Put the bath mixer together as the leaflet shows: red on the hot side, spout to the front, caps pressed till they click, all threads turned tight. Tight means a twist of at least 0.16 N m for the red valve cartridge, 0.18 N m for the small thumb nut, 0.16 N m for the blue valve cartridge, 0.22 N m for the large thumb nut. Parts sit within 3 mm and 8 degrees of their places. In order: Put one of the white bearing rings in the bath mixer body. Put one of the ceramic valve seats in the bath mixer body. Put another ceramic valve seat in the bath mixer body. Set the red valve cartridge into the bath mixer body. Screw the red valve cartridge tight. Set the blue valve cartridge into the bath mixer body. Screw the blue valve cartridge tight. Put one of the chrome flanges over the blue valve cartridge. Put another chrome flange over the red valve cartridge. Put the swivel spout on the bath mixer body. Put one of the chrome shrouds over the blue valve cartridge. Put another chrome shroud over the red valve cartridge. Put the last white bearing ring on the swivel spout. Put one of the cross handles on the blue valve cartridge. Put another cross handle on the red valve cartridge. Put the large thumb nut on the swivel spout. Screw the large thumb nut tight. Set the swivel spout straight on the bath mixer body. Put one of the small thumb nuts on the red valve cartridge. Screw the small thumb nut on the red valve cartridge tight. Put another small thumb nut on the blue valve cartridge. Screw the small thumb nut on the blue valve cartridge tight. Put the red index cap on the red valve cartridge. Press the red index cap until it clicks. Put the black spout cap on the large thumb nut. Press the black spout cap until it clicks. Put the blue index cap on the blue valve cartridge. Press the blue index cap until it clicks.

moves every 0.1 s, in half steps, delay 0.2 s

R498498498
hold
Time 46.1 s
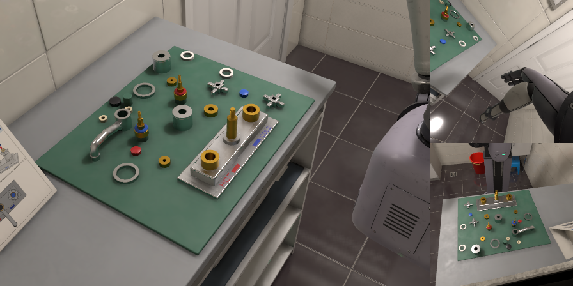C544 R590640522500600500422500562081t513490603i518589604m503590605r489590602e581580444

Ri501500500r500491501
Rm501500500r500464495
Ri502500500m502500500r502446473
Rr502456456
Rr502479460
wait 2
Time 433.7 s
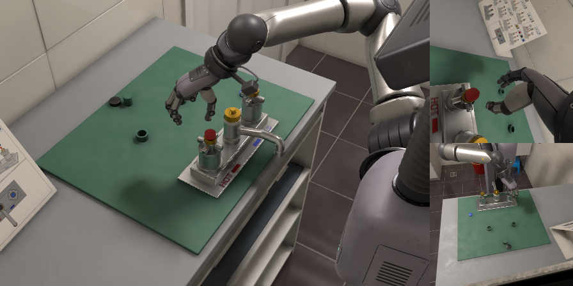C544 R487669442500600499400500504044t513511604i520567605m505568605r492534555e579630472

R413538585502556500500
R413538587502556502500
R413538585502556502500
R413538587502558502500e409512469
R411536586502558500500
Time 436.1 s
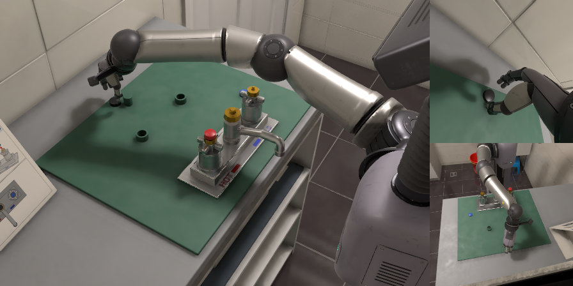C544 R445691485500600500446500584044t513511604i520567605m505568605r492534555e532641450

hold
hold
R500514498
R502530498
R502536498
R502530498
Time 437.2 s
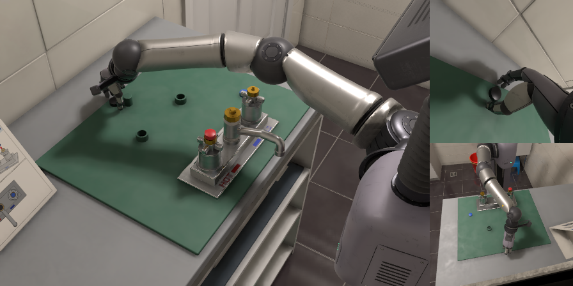C544 R445697486500600500446500584044t513511604i520567605m505568605r492534555e532644451

Rt500505500i500496500m500496500
Rt500513500i500488500m500488500
hold
Rt500511500i500489500m500489500
Rt500503499i500499499m500499499
Rt501509497i499497498m500497498r500500498
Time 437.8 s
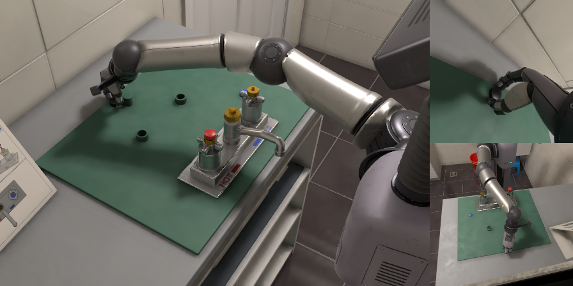C544 R445697486500600500446500584023t513521605i520557606m505557606r492534555e531644451

Rt501516495i499495498m500495497
Ri499493499m500494498r500500497
R501496496i499492499m500493498
R501492496i499491498m500492498r500500498
R501486496r500500498
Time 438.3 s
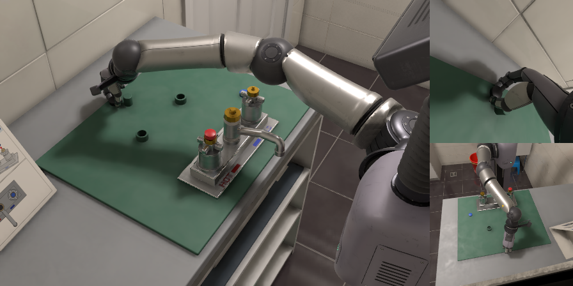C544 R445697486500600500446500584021t513523604i520557605m505557605r492534552e531644451

R502478498r500500498
R502472498
R502466498t501515496r500500498
R500466498
R501474496
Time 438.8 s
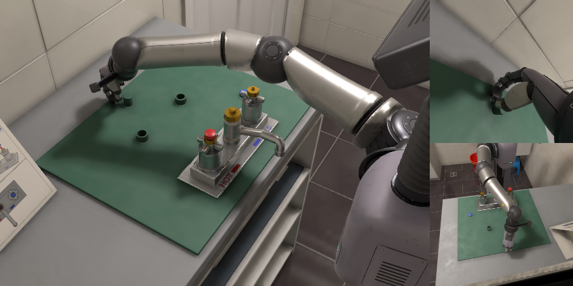C544 R445694485500600500446500584021t513523604i520557605m505557605r492534550e532642451

Rr500501498
hold
hold
R522484486e525482524
R543472473500502502500t502515496r500501499
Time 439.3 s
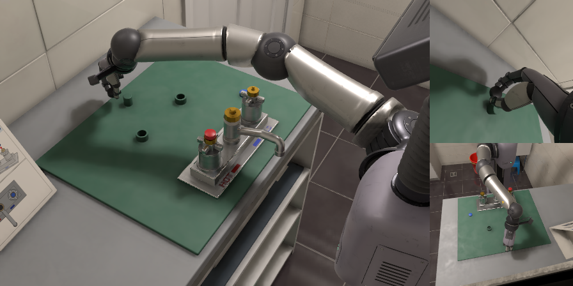C544 R445690485500600500446500584021t513523604i520557605m505557605r492535547e532641450

R575458458
R597454444
R609452437e604438548
R614452432e601452542
R616452432498502498500e599464535
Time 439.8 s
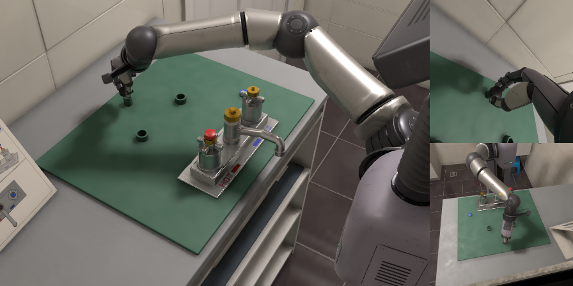C544 R460683477499600500447499585021t513523604i520557605m505556605r492536546e548629460

R616452432
R616452432
R616452432
R616454432e585492515
R614454434500502498500e581500514
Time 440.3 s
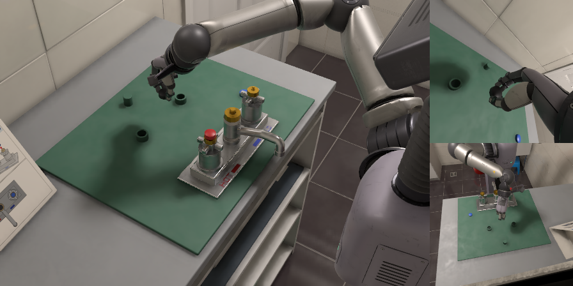C544 R484673463499600500447499585021t513523604i520557605m505556605r492536546e570622466

R611454435
R606458438
R590472447
R569486458
R540494476
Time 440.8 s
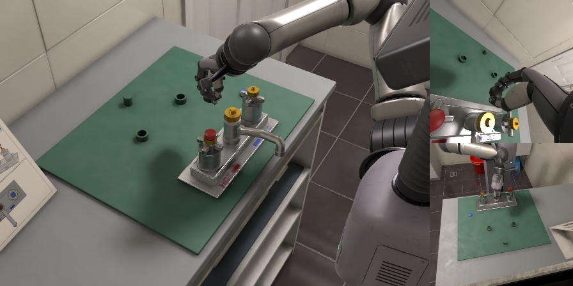C544 R508664449498600501448499585021t513523604i520557605m505556605r492536546e586622468

R517498488
hold
hold
hold
hold
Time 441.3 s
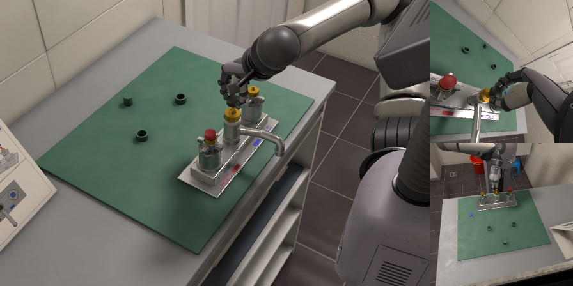C544 R513664446499600500448499585021t513523604i520557605m505556605r492536546e589623469

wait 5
R498500500
hold
hold
hold
R498506498
R500514500
R500520500t500515496
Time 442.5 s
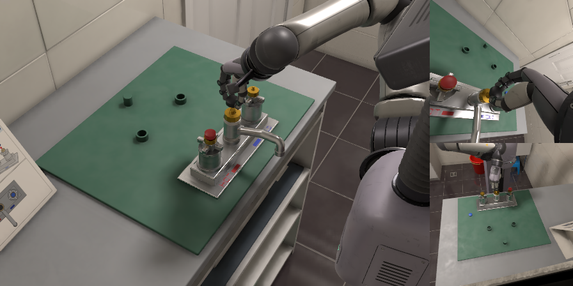C544 R513664446499600500448500585021t513523604i520557605m505556605r492536546e588623469

R500522500
R500520498
R498516498
R498510498
hold
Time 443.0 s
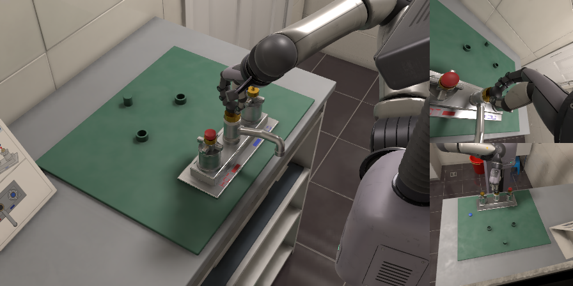C544 R513668447500600500448500585021t512523604i520556605m505556605r492536546e588624469

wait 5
Rt501508498i499496499m500497499
Rt500501500i500499500m500499500
Rt500498500i500502500m500502500
Rt500498500i500503500m500503500
Rt500497500i500504500m500504500
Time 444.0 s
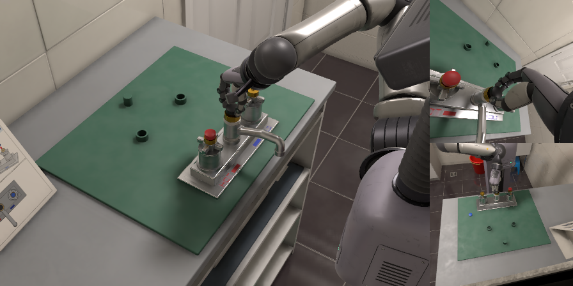C544 R513669447499600500448500585024t512521605i520557605m505557605r492536546e588624469

Rt500493500i500507500m500506500r500499502
Rt501494500i500505500r500498505
Rr500497505
Rr500499505
Rr500500504
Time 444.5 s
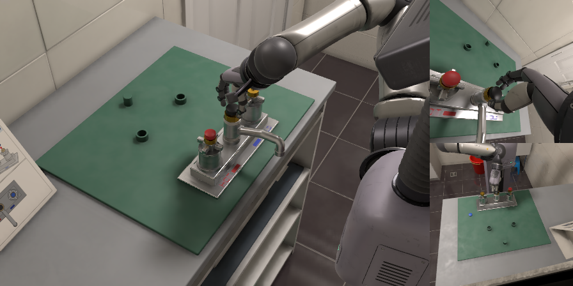C544 R513669447499600500448500585037t512515604i520564605m505564605r492534550e588624469

R500490498r500501504
R498474500
R492468508r500500501
R484474523
R480490532e497510505
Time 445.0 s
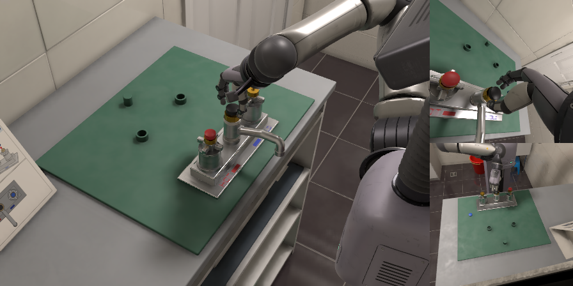C544 R512667447499600500448500585038t513514604i520564605m505564605r492534555e588623469

R481502530e494514507
R487510520
R492512508
R498510502
R498510498
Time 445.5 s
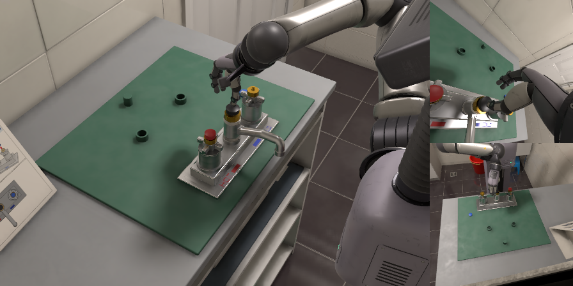C544 R509666452500600500448500585038t513514604i520564605m505564605r492534555e588625470

R500512498
R500516498
hold
R500514500500500498500
R498508500
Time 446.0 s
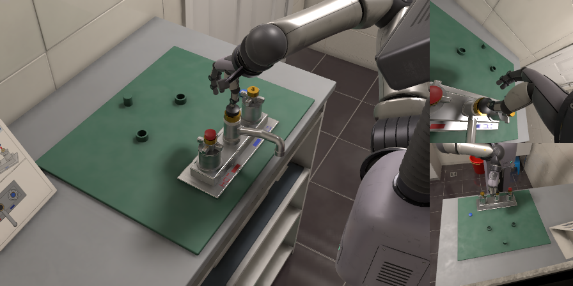C544 R509667452499600500448500585038t512514604i520564605m505564605r492534555e588625470

R498496500
R504488491
R511484478
R518490467
R518508465
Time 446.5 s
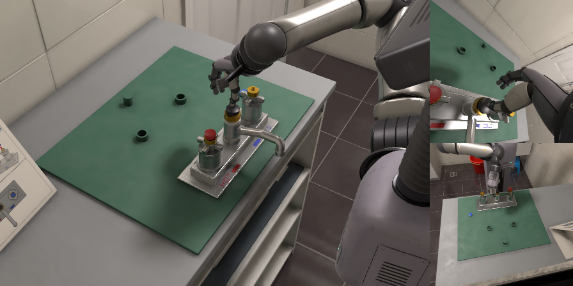C544 R510666452500600500448500585038t513514604i520564605m505564605r492534555e588625470

R514524473
R508528483
R504522493
hold
hold
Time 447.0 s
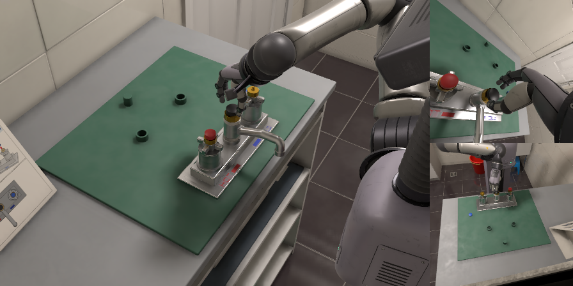C544 R512669447500600500448500585038t513514604i520564605m505564605r492534555e588624469

hold
hold
Rt500508500i500492500m500492500
Rt500503500i500497500m500497500
Rt501511498i499495499m500495498r500500499
Rt500504500i500495500m500495500r500500501
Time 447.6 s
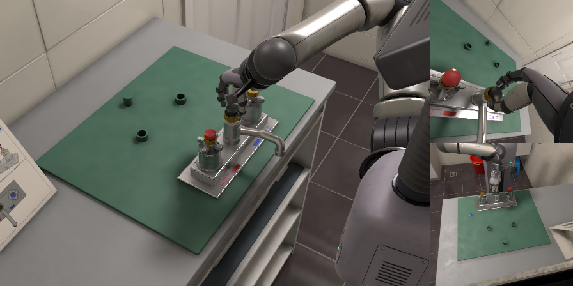C544 R512670447500600500448500585029t513518604i520560605m505560605r492534555e588624470

Ri500496500m500496500
Rt500497501i500497501m500497501r500500501
Rt500504499i500499499m500499499
Rt501515496i499494498m500494498r500500498
Rt502525492i499490497m500490496
Rt502525491i499488496m500488495r500500497
R498496500t502525491i498487496m500487495
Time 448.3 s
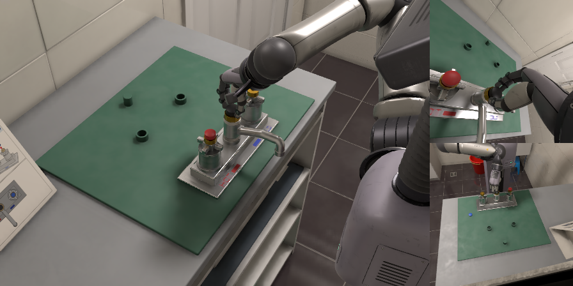C544 R513670447500600500448500585020t513523604i520555605m505556605r492534554e588624470

R498494500r500500498
R498492498r500500498
R498492498r500500498
hold
Rt503526490r500500498
hold
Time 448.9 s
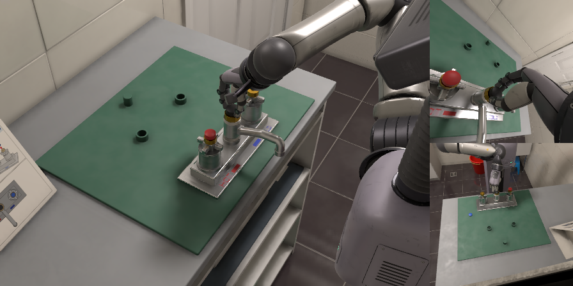C544 R512670447500600500448500585020t513522604i519554605m505555605r492534550e588624469

hold
Rt501514496i500494498m500494498
Rt500499500i500499500m500499500r500500501
Rt500498500i500502500m500501500
Rt500498500i499503500m500503500
Rt500498500i500504500m500504500
Rt500493499i500508500m500508499r500500501
Rt500494500i500506500m500506500r500500503
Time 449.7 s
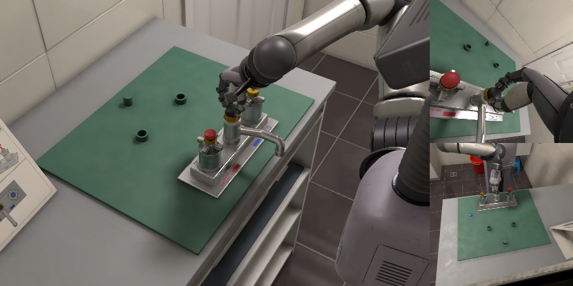C544 R512669447500600500448500585027t512519605i519558605m505558605r492534550e588624469

Rt500496500i500504500r500500504
Ri500502500
Rt500501500r500500502
R501490504500498500500
R503472513500494500500r500500501
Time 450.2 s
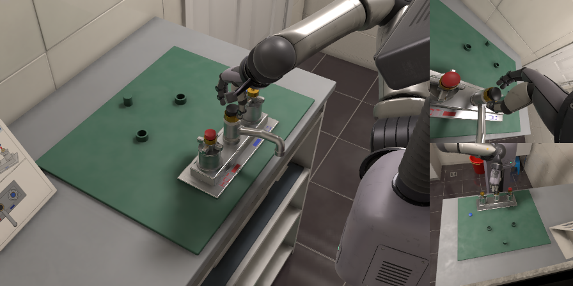C544 R512669447500600500448500585038t512513605i519564605m505564605r492534554e588624469

R508466539500486500500e535540516
R515474571500472500500e555584529
R520492599500462500500e569618532
R523506614500456500500e575628523
R526524613502456500500e566622509
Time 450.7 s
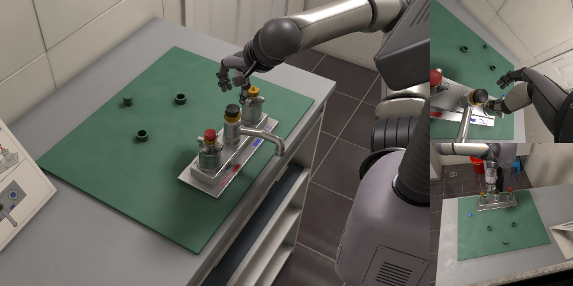C544 R514664457500600499437500577038t512514604i519564605m505564605r492534555e596636473

R523544606502458500500
R521564597502462498500
R518578590502464498500
R516584584502466500500
R515584577502470500500
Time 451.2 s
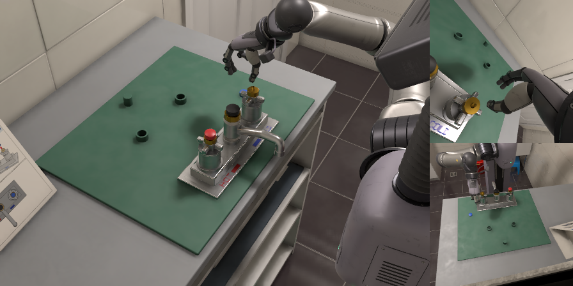C544 R519674480500600499416500555038t512514604i519564605m505564605r492534555e608659473

R512576562502476500500
R511564543502482500500
R505544524
R502524509
R500508502
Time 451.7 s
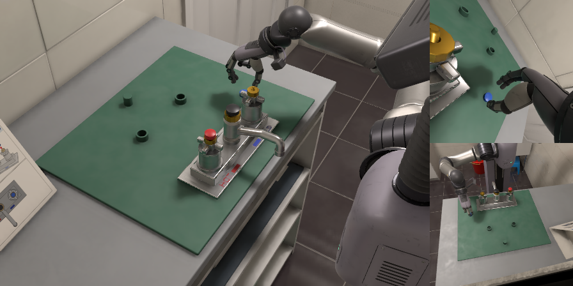C544 R522690493500600500408500539038t512514604i519564605m505564605r492534555e613668470

hold
hold
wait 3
R498514498500498498500
R498530498
R500536500
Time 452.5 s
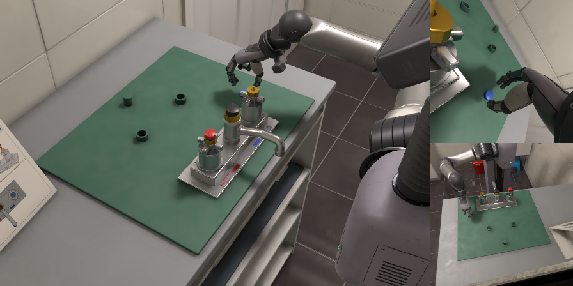C544 R522691493500600500408500539038t512514604i519564605m505564605r492534555e614669470

R500530500
R500518498
R498508498
hold
hold
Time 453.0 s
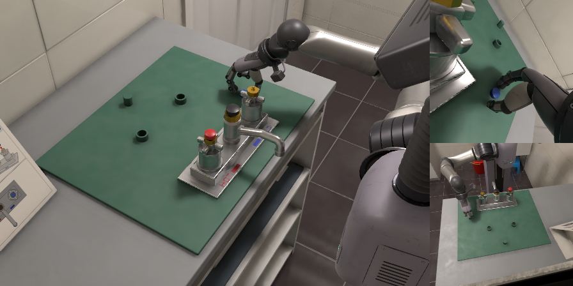C544 R522697494500600500408500538038t512514604i519564605m505564605r492534555e615670469

hold
Rt500504500i500497500m500496500
Rt500512500i500489500m500488500
Rt500512500m500488500
Rt500511500i500489500m500490500
Rt500504500i500496500
Rt500501499i500501500m500498499
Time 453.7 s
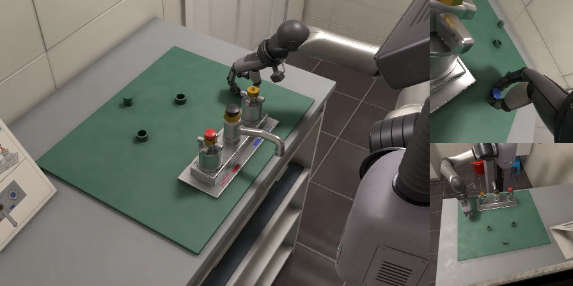C544 R522697494500600500408500538018t512524605i520555605m505554606r492534555e615670469

Rt501509497i500498499m500495498r500500499
Rt502517494i499493498m499492496r500500497
R500498498t502522492i499490497m499489495
R500494498
R500486498i498490496r500500498
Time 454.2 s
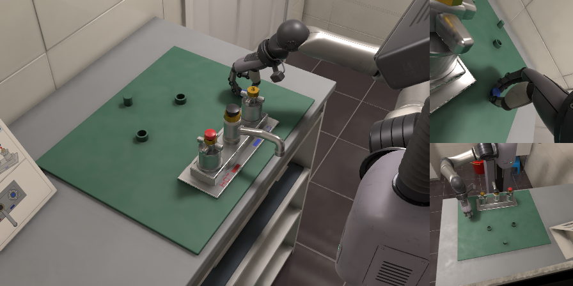C544 R522697494500600500408500538015t513525604i520554605m505553605r492534553e615670469

R498478498r500500498
R498474498r500500498
R498470500
R500468500i499490497r500500498
R498474500
